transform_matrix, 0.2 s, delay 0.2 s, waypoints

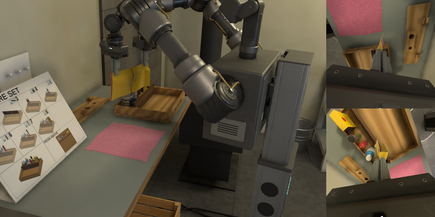R 545 -124 235, 0 0 -100, -99 17 0, 3. L 577 64 234, 0 1 -100, 99 -17 0, 2. Base. Camera -182 1125 638, 41 -82 -40, -89 -46 3
right matrix: -0.172 -0.985 -0.003 0.545 -0.985 0.172 -0.003 -0.124 0.003 0.002 -1.000 0.235; gripper: 0.003
left matrix: 0.168 0.986 -0.001 0.577 0.986 -0.168 0.014 0.064 0.013 -0.003 -1.000 0.234; gripper: 0.002
base: 0.000 0.000 0.000

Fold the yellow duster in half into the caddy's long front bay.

right matrix: -0.172 -0.985 -0.003 0.545 -0.985 0.172 -0.006 -0.122 0.006 0.002 -1.000 0.235; gripper: 0.005
left matrix: 0.161 0.987 0.001 0.577 0.987 -0.161 0.010 0.066 0.010 -0.001 -1.000 0.233; gripper: 0.000
base: 0.000 0.000 -0.024
